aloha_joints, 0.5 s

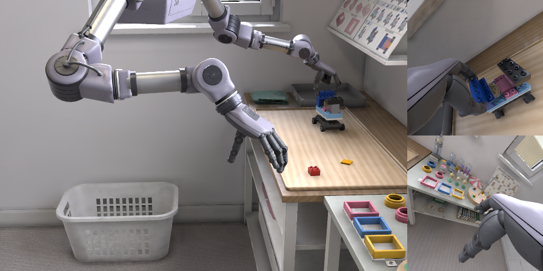R joints -24 51 126 27 -58 32, 397 -406 255, 0 0 -100, 100 0 0, 96, tips 15 -12 123, 26 105 124, 5 106 125, -16 106 122, -40 102 103. L joints 3 45 67 37 -40 15, 451 663 142, 1 0 -100, -90 -44 -1, 59, tips 15 -11 124, 24 -84 125, 5 -84 125, -12 -43 55, -28 -41 51. Torso joints 736. Base. Camera 640 -1540 732, -29 90 -34, 95 31 -1
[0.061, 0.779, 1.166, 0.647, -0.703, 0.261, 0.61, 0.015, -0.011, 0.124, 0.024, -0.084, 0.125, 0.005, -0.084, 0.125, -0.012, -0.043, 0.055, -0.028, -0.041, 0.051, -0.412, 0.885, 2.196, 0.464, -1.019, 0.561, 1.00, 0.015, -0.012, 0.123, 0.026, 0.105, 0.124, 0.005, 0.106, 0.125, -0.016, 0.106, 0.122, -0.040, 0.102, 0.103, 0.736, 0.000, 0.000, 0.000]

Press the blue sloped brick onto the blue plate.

[0.059, 0.775, 1.162, 0.647, -0.701, 0.257, 0.70, 0.015, -0.005, 0.124, 0.025, -0.090, 0.125, 0.005, -0.090, 0.125, -0.012, -0.043, 0.057, -0.028, -0.040, 0.052, -0.413, 0.887, 2.196, 0.464, -1.018, 0.562, 1.00, 0.015, -0.012, 0.123, 0.026, 0.105, 0.124, 0.005, 0.106, 0.125, -0.016, 0.106, 0.122, -0.040, 0.102, 0.103, 0.736, 0.000, 0.000, 0.000]
